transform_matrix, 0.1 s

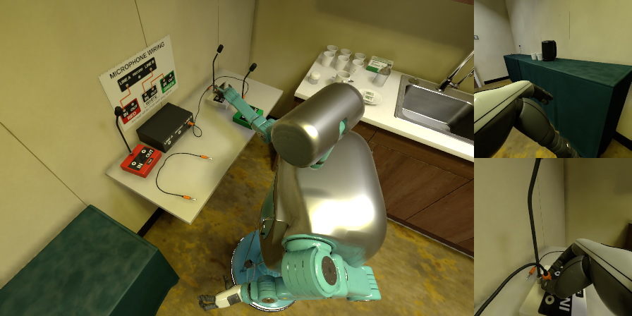R 480 -753 102, 68 -33 -66, -29 -94 18, 4, tips 15 32 124, 16 57 125, 7 45 63. L 285 248 -26, 56 -32 -76, -63 -77 -14, 96, tips 15 12 123, 21 -106 124, 4 -106 125. Base. Camera 233 378 960, 5 -60 -80, -99 -16 6
right matrix: 0.677 -0.290 0.676 0.480 -0.069 -0.940 -0.334 -0.753 0.732 0.180 -0.657 0.102; gripper: 0.004; thumb: 0.015 0.032 0.124; index: 0.016 0.057 0.125; middle: 0.007 0.045 0.063
left matrix: 0.542 -0.627 0.559 0.285 -0.555 -0.767 -0.322 0.248 0.631 -0.136 -0.764 -0.026; gripper: 0.096; thumb: 0.015 0.012 0.123; index: 0.021 -0.106 0.124; middle: 0.004 -0.106 0.125
base: 0.000 0.000 0.000

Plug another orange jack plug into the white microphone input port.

right matrix: 0.665 -0.304 0.682 0.479 -0.081 -0.937 -0.339 -0.753 0.743 0.170 -0.648 0.100; gripper: 0.000; thumb: 0.017 0.041 0.122; index: 0.017 0.049 0.122
